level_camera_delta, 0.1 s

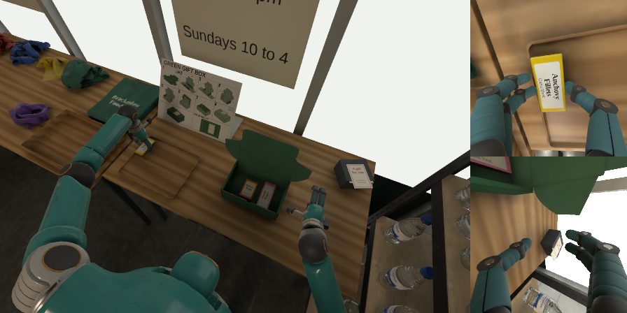R 284 733 320, 32 51 80, 20 -86 47, 53, tips 0 -36 145, 12 35 147, -12 34 146. L -418 877 653, -5 99 10, 79 11 -60, 47, tips 0 33 146, 12 -37 147, -12 -26 147. Base. Camera 904, 1 83 56, 100 -2 0

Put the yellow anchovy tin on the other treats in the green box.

R500500500500500500501t500500500i500500499m500500500 L500502500500500500482t500491498i500506499m500505498 B500500500
